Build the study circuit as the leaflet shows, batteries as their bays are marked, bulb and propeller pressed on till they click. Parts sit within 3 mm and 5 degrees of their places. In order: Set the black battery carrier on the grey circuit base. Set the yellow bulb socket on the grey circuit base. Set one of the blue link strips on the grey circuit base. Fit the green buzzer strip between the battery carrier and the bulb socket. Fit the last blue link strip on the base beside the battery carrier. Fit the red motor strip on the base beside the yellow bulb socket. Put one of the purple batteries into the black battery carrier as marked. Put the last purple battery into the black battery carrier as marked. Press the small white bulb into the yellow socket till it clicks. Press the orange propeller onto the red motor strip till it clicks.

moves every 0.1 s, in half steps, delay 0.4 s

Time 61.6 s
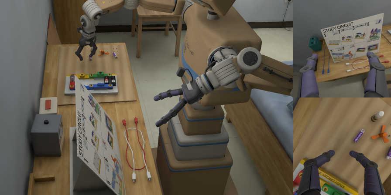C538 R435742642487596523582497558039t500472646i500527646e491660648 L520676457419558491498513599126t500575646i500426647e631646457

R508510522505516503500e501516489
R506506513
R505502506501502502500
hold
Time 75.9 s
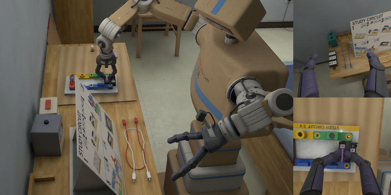C538 R465742598497597523599500513005t500490645i500511646e504649611 L530676408419558491499513599126t500575646i500426647e640647407

hold
hold
R501498502
hold
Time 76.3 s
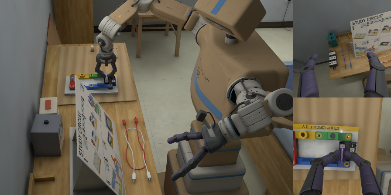C538 R465740597497597523599500513006t500489645i500512646e505648611 L530676408419558491499513599126t500575646i500426647e640647407

R501498502502500499500
R501502502510502499500
R504506502517502501500
R504508502
R503508503
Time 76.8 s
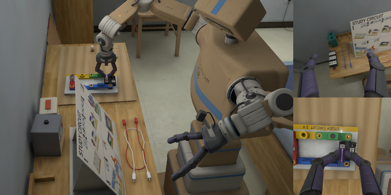C538 R465740598497597523599500512006t500489645i500512646e505648611 L530676408419558491499513599126t500575646i500426647e640647407

R501506504
R501506504501500502500
R501506502504500502500
R503506500508500501500
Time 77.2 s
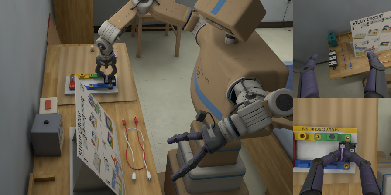C538 R465741598497595531599499512006t500489645i500512646e504649606 L530676408419558492499512599126t500575646i500426647e640647407

R503508500511500501500
R502508499513500502500t500514493i500480490
R502508499513500502500t500517491i500476487
R503508500513500502500t500520490i500472484
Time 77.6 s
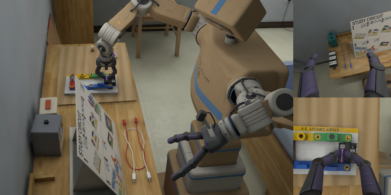C538 R465743598497594533599500511006t500489645i500512646e503650605 L530676408419558491499513599126t500575646i500426647e640647407

R501508502508500501500t500522488i500468481
R503498503499500498500t500526485i500463476
hold
hold
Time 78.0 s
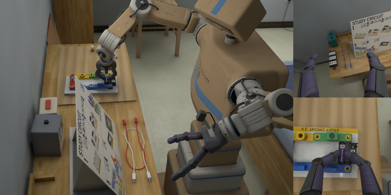C538 R465744597496591541599500511006t500489645i500511646e502652599 L530676408419558491499512599126t500575646i500426647e640646407

hold
hold
hold
R500498503501500502500t500526484i500462475
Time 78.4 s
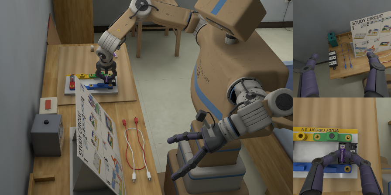C538 R465744597496590543599499511005t500490645i500511646e502653597 L530676408419558491499513599126t500575646i500426647e640646407

R501494504503500500500
R503490503
R503486503t500525485i500463476
R501486502t500520490i500471483
R501488502t500514494i500479490
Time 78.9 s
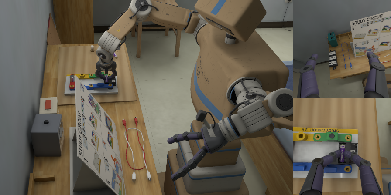C538 R465744597495590543599500511005t500490645i500511646e502653597 L530676408419558491499512599126t500575646i500426647e640646407

R501488502t500511495i500482492
R501488502t500512495
R503490500
R504492502e502492493
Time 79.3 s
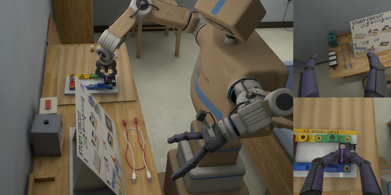C538 R465742598496590544599499511005t500490645i500511646e502652597 L530676408419558491499513599126t500575646i500426647e640646407

R503496503
hold
hold
hold
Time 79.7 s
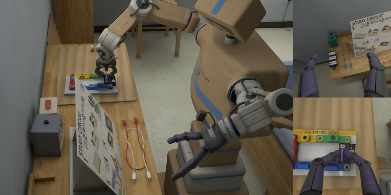C538 R465740597496590544599499511006t500489646i500511646e503651597 L530676408419558491499513599126t500575646i500426647e640647407

hold
R503500500492500499500
R503502500483498499500
R501506502485498497500
R501508502
R502506499
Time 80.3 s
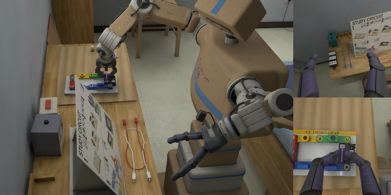C538 R465740598496590544599499511006t500489646i500511646e503650596 L530676408419558491499513599126t500575646i500426647e640646407

R502506499498500501500
R503506500496500501500
R503506503492500499500t500514494i500480491
R503506503489500499500t500517492i500476488
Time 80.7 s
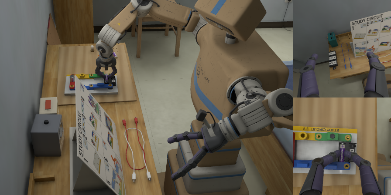C538 R465741597497593536599499512006t500489646i500511646e503649601 L530676408419558491499513599126t500575646i500426647e640646407

R503506503486500499500t500520489i500472484
R501506502486500499500t500523487i500468481
R503506503486500499500t500525486i500465478
R501498502500500500500t500527484i500462475
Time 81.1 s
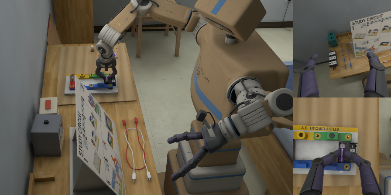C538 R465743597497594533599499512006t500489646i500511646e503650603 L530676408419558492499513599126t500575646i500426647e640646407

hold
Rt500526484
hold
hold
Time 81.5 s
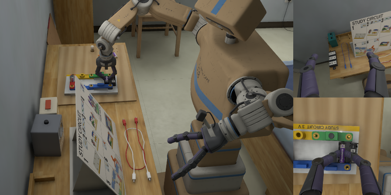C538 R465744598497597524599500512005t500490645i500511646e504650610 L530676408419558491499513599126t500575646i500426647e640646407

hold
R503498500
R503496500
R503492500
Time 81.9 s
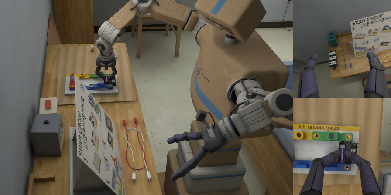C538 R465744598497596527599499512004t500490645i500511646e503650608 L530676408419558491499512599126t500575646i500426647e640646407

R501500502t500520488i500466477
Ri500465476
R503502500t500521487i500464475
hold
